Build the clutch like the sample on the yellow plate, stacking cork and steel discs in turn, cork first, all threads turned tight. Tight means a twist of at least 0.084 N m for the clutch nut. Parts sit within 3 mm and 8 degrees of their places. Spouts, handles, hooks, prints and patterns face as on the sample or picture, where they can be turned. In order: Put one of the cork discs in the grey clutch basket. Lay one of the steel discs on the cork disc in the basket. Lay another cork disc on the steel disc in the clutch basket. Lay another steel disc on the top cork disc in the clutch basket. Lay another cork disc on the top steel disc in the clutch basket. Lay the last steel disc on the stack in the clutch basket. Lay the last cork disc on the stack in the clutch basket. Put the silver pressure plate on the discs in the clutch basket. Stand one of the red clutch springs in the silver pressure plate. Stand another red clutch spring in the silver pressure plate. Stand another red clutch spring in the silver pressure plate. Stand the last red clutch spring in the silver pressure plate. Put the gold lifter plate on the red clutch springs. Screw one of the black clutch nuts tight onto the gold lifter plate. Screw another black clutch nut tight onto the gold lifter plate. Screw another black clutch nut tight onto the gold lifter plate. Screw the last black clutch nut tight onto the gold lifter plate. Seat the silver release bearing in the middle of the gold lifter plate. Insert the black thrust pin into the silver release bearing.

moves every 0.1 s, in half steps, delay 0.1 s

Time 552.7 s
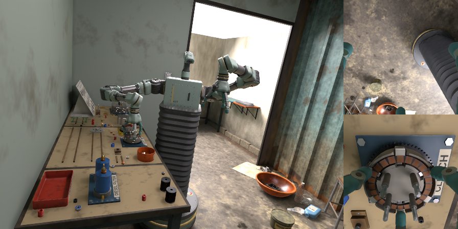C513 R449620577501600499598498481094t500446646i548528647m452527647e392563620 L568548535500600500401500510142t500582647i571459647m429459647e622504578

hold
hold
hold
hold
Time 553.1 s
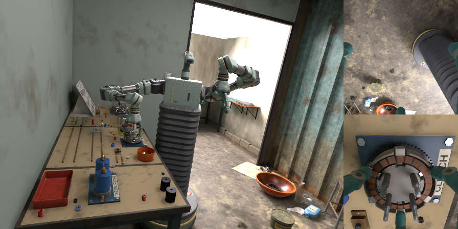C513 R449619577502600499598498481094t500446646i548528647m452527647e392563620 L568548535500600500401500510142t500582647i571459647m429459647e622504578

Rt500514499i481489498m519489498
Rt500507500i488493499m511494499
Rt500499500i499499500m501500500
Rt500494500i504502500m496503500
Rt500494500i505503500m495503500
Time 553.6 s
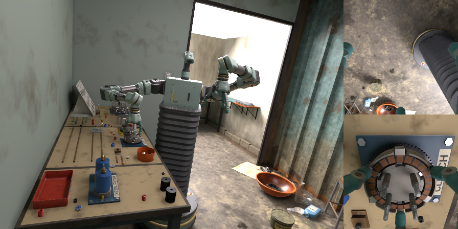C513 R449619577502600498598498481095t500445646i548528647m452527647e392563620 L568548535500600500401500510142t500582647i571459647m429459647e622504578

hold
Ri502501500
hold
R501496503
R501486503
R501470503
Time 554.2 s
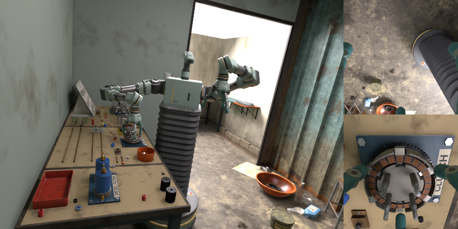C513 R449619577502600498598498481105t500439647i553530647m448530647e392563620 L568548535500600500401500510142t500582647i571459647m429459647e622504578

R502448501
R502428501
R501412503
R494406506t500507500i496498500m504498500
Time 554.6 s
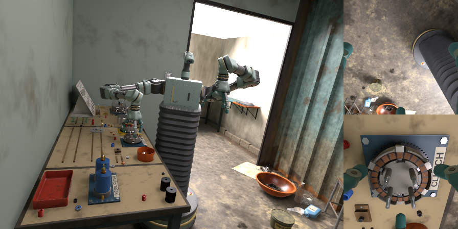C513 R449612577502600498598498481105t500439647i553530647m448530647e391559619 L568548535500600500401500510142t500582647i571459647m429459647e622504578

R480410514500496500500
R456424525500494500500t500505500i496498500
R424446540500490500500i496498500m504498500
R398468550500488500500i496498500m504498500
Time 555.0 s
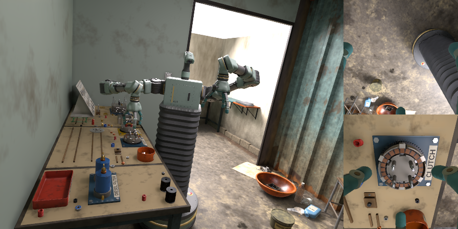C513 R446600578502600498598498482096t500445647i549529647m451528647e390553621 L568548535500600500401500510142t500582647i571459647m429459647e622504578

R381492559502484501500t500501500i497498500
R375508562502484501500t500498500i500499500m500500499
R374522564502484501500t500503500i495497500m505497500
R374532564502484501500t500501500i499500500m501500500
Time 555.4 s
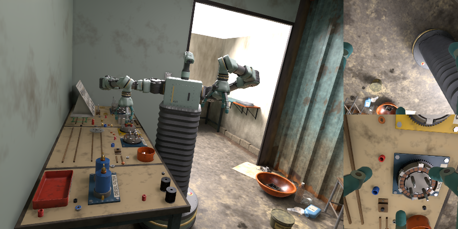C513 R427597587502600499600498490091t500445647i546526647m454527646e382548645 L568548535500600500401500510142t500582647i571459647m429459647e622504578

R375538562499484502500t500503500i495498500m505497500
R376542560499484502500t500501500i501501500m498501500
R377546561499484502500m498501500
R380548560502484501500
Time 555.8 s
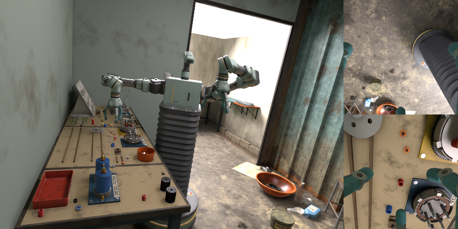C513 R407604597502600499600498499086t500448647i543525647m456525647e381544665 L568548535500600500401500510142t500582647i571459647m429459647e622504578

R381552559502484501500
R389554554502484501500i501500500
R403552548499486502500e507490541
R422546540499490502500e505498528
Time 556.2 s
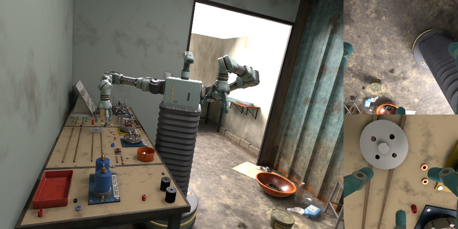C513 R389612605502600500600498508088t500448647i545526647m455526647e382540675 L568548535500600500401500510142t500582647i571459647m429459647e622504578

R446536529499494502500
R467524518
R485514510
R495504504
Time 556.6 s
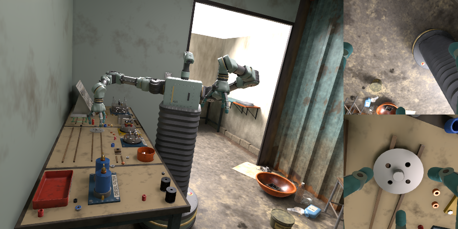C513 R380618610502600500599498511088t500448647i545526647m455526647e383540678 L568548535500600500401500510142t500582647i571459647m429459647e622504578

hold
hold
R502504501500498500500
R503514499500496500500
R503532499500494500500
